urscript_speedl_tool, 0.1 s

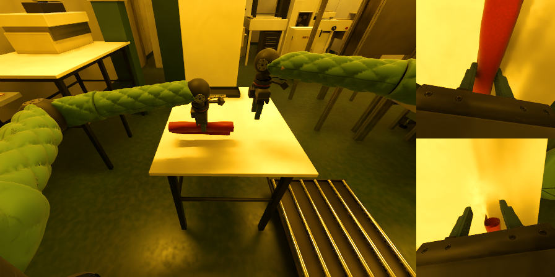R 209 367 611, 0 100 0, -1 0 -100, 54. L -20 438 610, 8 95 29, 0 29 -96, 33. Base. Camera 534, 0 64 76, 100 0 0

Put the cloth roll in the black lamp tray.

speedl(in_tool([0.000, 0.000, 0.000, 0.00, 0.00, 0.00]), a=5) # right
rq_move(129) # right
speedl(in_tool([0.000, 0.000, 0.000, 0.00, 0.00, 0.00]), a=5) # left
rq_move(201) # left
set_base([0.023, 0.000, 0.00])
